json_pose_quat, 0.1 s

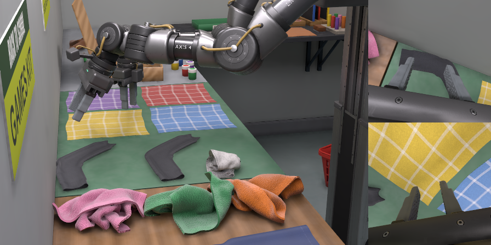R 539 -303 882, 1 0 -100, -65 -76 0, 36. L 706 35 982, 53 -2 -85, 12 -99 10, 54. Base. Camera 705 1404 1437, -18 -92 -34, -98 20 -1
{"right": {"position": [0.539, -0.303, 0.882], "rotation": [0.001, -0.939, 0.344, -0.003], "gripper": 0.036}, "left": {"position": [0.706, 0.035, 0.982], "rotation": [0.030, 0.959, 0.069, 0.274], "gripper": 0.054}, "base": [0.000, 0.000, 0.000]}

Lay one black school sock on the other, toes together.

{"right": {"position": [0.539, -0.303, 0.883]}, "left": {"position": [0.713, 0.055, 0.970], "rotation": [0.005, 0.967, 0.065, 0.247]}, "base": [0.000, 0.000, -0.001]}
